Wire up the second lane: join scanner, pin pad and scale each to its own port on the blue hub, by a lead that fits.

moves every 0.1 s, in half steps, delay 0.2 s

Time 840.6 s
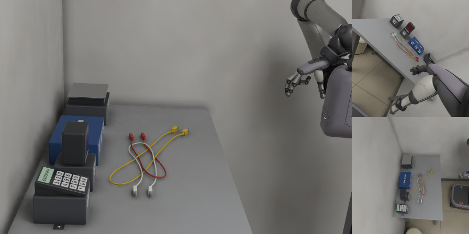C520 R599600590500600500400500507081t513489603i520589604m505590605r491533556e607545662

B551548517
B551548518
B550547517
B547544516
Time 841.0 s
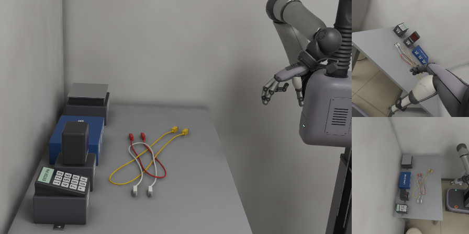C520 R575600565500600500400500501081t513489603i520589604m505590605r491533556e576545635

B544540515
B539535514
B533530512
B526525509
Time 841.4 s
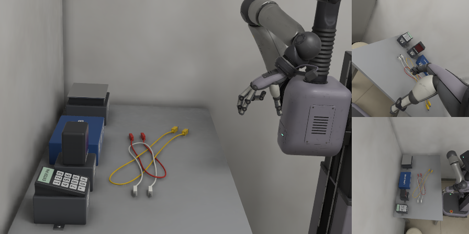C520 R557600544500600500400500497081t513489603i520589604m505590605r491533556e556545615

B520518506
B512511504
hold
hold
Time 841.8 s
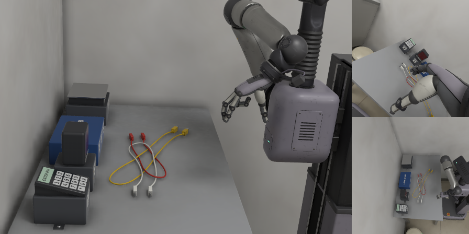C520 R548600533500600500400500494081t513489603i520589604m505590605r491533556e548545607

R501500504t500501500i500499500m500499500 B500500500
R481514504496500501500t500509501i500488501m500491500
R454530505490500500500t500511501i500485501m500488500
R428550511481502502500t500515501i500486501m500488500
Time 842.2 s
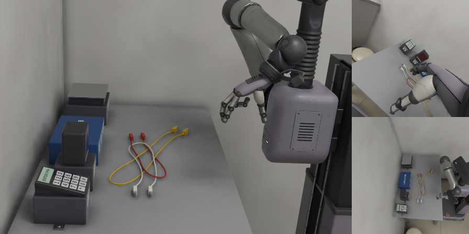C520 R548600533500600500400500494081t513490603i520588604m505589605r491533556e546545606

R413562518476502501500t500513500i500489500m500488500
R403572521472500503500t500512500i500489500m500488500
R397576520471500502500t500513500i500490500m500488500
R396576521472498503500t500513500i500488500m500488500
